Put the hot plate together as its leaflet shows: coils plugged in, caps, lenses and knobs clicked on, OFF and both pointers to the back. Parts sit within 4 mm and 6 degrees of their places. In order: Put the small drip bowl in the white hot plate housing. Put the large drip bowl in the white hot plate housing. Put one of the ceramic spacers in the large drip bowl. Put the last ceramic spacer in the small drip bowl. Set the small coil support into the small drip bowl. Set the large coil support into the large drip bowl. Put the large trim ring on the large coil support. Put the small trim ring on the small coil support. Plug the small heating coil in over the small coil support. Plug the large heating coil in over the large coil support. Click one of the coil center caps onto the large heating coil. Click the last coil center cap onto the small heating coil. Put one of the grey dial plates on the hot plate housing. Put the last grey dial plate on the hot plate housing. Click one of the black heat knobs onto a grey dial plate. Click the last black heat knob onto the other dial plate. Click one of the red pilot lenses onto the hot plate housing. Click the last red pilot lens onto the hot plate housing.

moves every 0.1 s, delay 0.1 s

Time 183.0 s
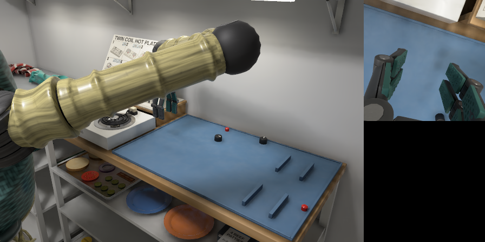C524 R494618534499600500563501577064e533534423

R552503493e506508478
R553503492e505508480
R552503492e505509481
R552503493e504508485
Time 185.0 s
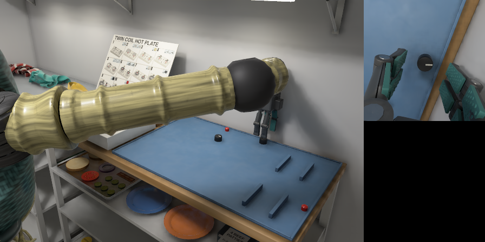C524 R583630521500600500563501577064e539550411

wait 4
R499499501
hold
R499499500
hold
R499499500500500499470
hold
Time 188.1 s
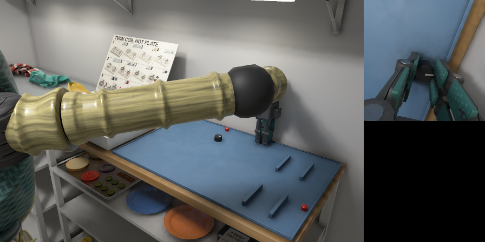C524 R583639521500600500563500577026e539554412

R495484501
R483479503
R466482506500501500500
R454488508500503500500e500493495
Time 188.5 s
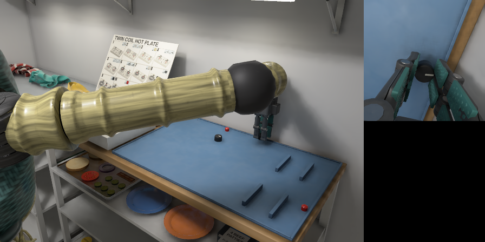C524 R578632522501600500564500577026e538549410

R449491509499503501500e499493496
R446493510499502501500e498491500
R445493511500502501500e498491503
R446492511500503501500e498492505
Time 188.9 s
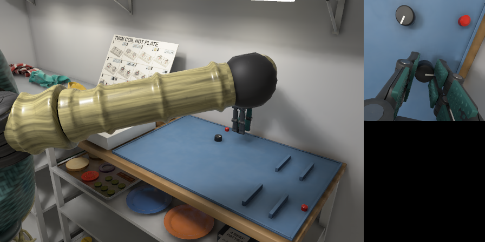C524 R552628527501600500567500574026e538545410

R447492510500503501500e498492507
R447493510500502501500e497491510
R447492510500502501500e497492512
R446492510500502501500e496491514
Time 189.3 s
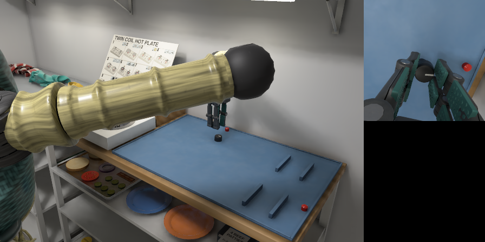C524 R529625531501600500570500572026e537541414

R446492510500503501500e495490517
R446493509499503500500e495491518
R446493510499502500500e494490522
R446493510500502501500e493489522
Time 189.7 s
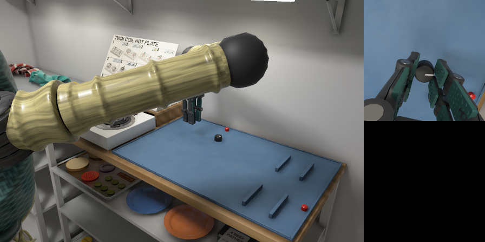C524 R506622535501600500573500569026e534537422

R446492510500503501500e492489523
R447492511500503501500e490490527
R448493513500502501500e489490530
R448493515500502500500e487490533
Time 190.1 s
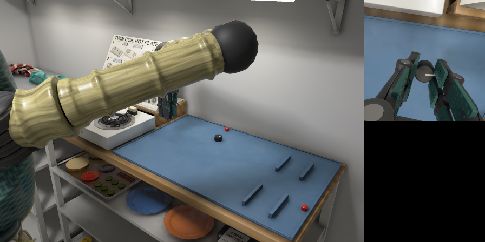C524 R482618540500600500575500566026e530532434

R448492516500503500500e485489534
R449493518500503501500e483490535
R450492521500502501500e480490538
R452492523500502500500e479493539
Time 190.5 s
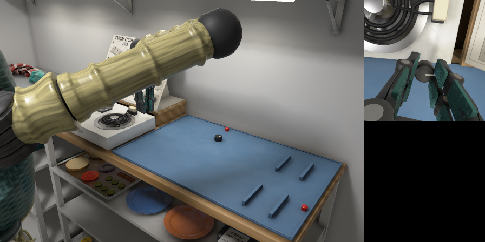C524 R462616547500600500578500563026e522527451

R452492525500503500500e476493540
R454493526e474493539
R455493528501502500500e472494539
R454493529501503501500e470495539
